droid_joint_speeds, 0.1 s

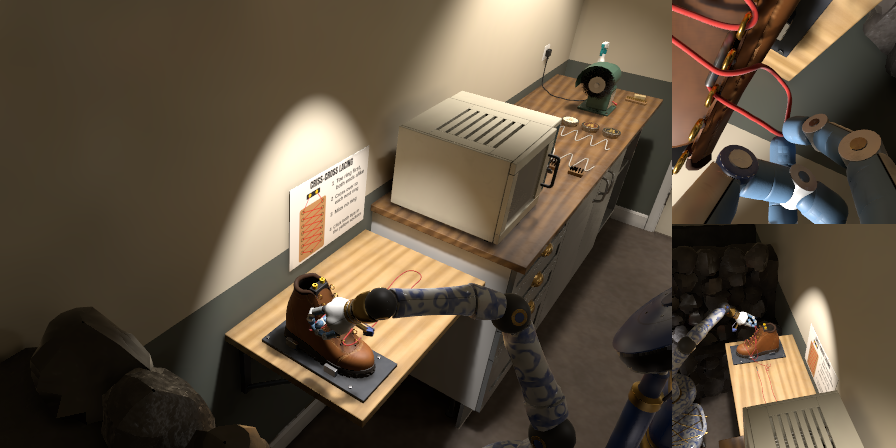R joints 25 30 69 75 -66 63 -34, 681 118 982, 73 -11 -67, 14 99 0, 13, tips 0 27 99, 7 4 146, -7 3 146. Torso joints 256. Base. Camera 121 1125 2038, 38 -75 -54, -87 -48 5

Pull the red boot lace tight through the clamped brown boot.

[-0.01, 0.00, 0.01, -0.03, 0.01, 0.02, -0.02, 0.92, 0.000, 0.000, 0.000, 0.000, 0.000, 0.000, 0.000, 0.000, 0.000, 0.000, 0.000, 0.000, 0.00]
